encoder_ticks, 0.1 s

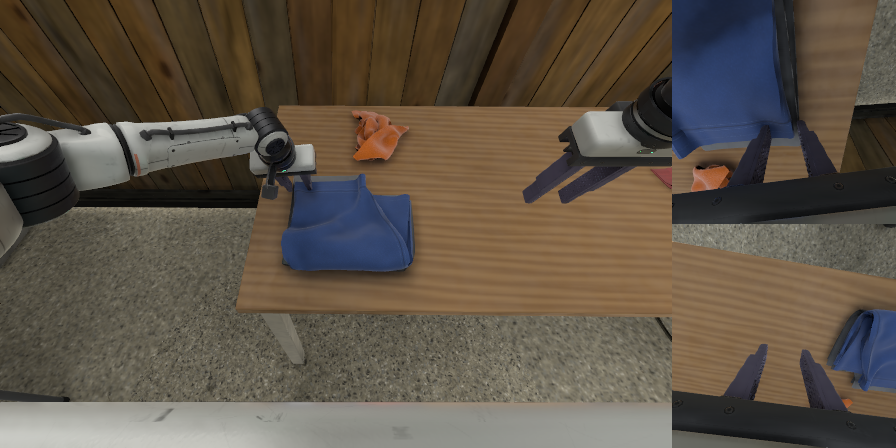R joints 72 72 -64 114 79 -89 40, 460 -353 991, 24 0 -97, 0 100 0, 49. L joints 78 18 -103 64 69 -52 58, 647 94 812, 39 -9 -92, 0 99 -10, 40. Torso joints 393. Base. Head 0 55. Camera 142 0 1351, 58 0 -81, 0 -100 0
2864,2866,1320,3344,2948,1031,2504,49,2936,2248,880,2778,2838,1456,2709,40,393,0,0,2048,2049,2669

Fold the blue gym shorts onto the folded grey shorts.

2864,2865,1320,3343,2948,1031,2503,49,2935,2246,879,2774,2838,1456,2702,34,393,0,0,2048,2049,2669
